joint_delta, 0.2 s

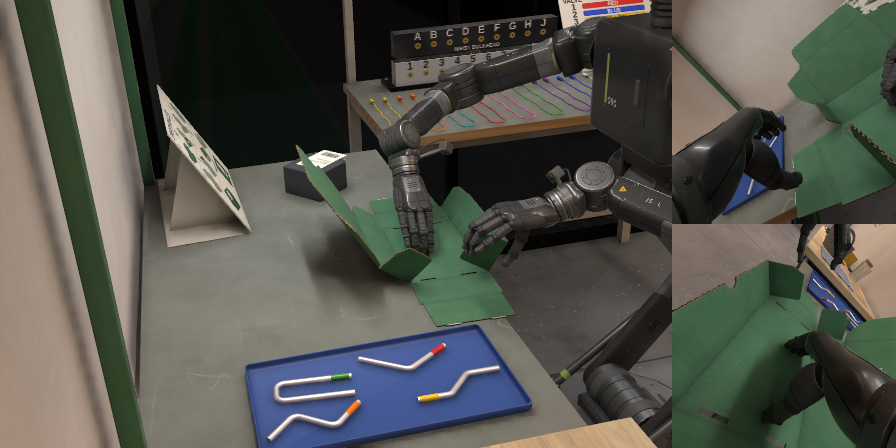R joints 70 28 -81 76 101 -56 -52, 504 -44 864, 2 3 -100, 3 100 3, 96, tips 15 -13 122, 21 106 124, 4 106 125, -13 107 122, -28 104 102. L joints 22 58 -40 133 0 -61 66, 459 227 958, 51 -3 -86, -86 4 -51, 70, tips 15 -4 124, 21 -90 125, 4 -89 125, -12 -90 121, -28 -92 108. Torso joints 319. Base. Camera 959 1402 1646, -17 -88 -44, -98 21 -6

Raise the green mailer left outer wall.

R490493494486499499488493t497507501i500500500m501494502r500500500l500500500 L311549530503220588684501t500500500i500500500m500500500r500500500l500500500 B500500500
